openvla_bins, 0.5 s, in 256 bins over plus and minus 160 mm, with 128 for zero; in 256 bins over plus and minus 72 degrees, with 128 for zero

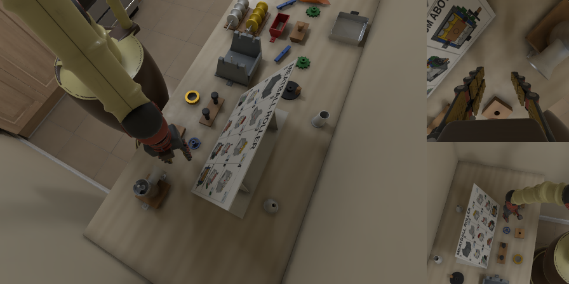R -120 49 676, 10 35 93, -94 34 -2, 52. Base. Camera 698, -10 -34 -93

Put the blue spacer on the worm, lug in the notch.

157 84 141 128 128 128 100 128 128 128
